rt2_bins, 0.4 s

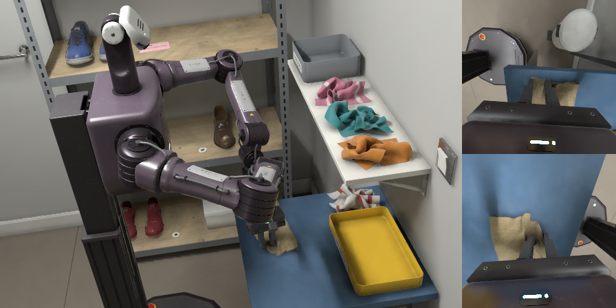R 387 -107 14, 0 -1 -100, -98 -21 0, 20. L 379 83 14, 0 0 -100, 100 -3 0, 22. Base. Camera 240 -1318 1207, 4 82 -57, 99 -12 -9

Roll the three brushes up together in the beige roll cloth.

0 129 129 128 128 128 128 224 131 128 128 128 127 128 228 128 128 128
